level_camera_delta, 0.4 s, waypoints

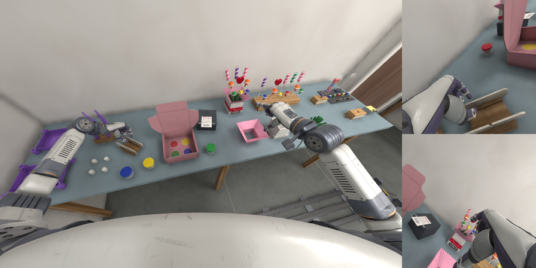R 261 421 398, -26 80 55, -35 -61 72, 72, tips 15 -12 123, 16 105 124, 6 44 74, -10 40 66, -21 39 60. L -410 624 427, 22 97 -10, -35 -2 -94, 12, tips 15 -28 125, 15 -65 125, 6 -44 74, -10 -40 66, -22 -39 59. Base. Head 0 54. Camera 667, 0 81 59, 100 0 0

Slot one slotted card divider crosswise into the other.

R500500500500500500499t500500500i500500500m501499501r499500500l500500500 L500500500500500500488t500490500i500508500m500500500r500500500l500500499 B500500500 E501500
